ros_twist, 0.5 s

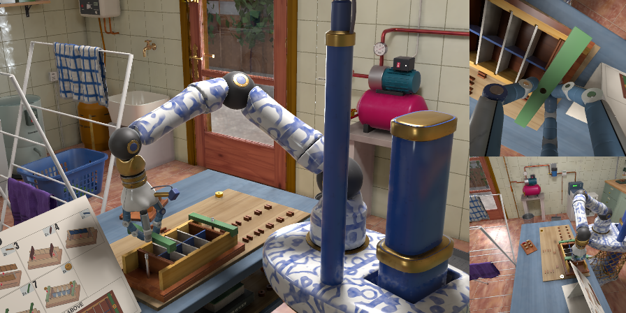R 320 398 145, 2 -17 -99, -17 97 -17, 15, tips 0 -22 147, 7 10 142, -8 10 142. Base. Camera -812 1000 785, 75 -58 -33, -62 -78 -2

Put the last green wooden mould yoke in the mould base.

twist: {linear: {x: -0.016, y: 0.038, z: -0.050}, angular: {x: -0.02, y: 0.02, z: 0.13}}
gripper: {position: 0.000}
thumb: {thumb_x: 0.000, thumb_y: 0.004, thumb_z: -0.002}
index: {index_x: -0.006, index_y: -0.004, index_z: -0.003}
middle: {middle_x: 0.004, middle_y: -0.002, middle_z: -0.002}
cmd_vel: {linear: {x: 0.000, y: 0.000}, angular: {z: 0.000}}
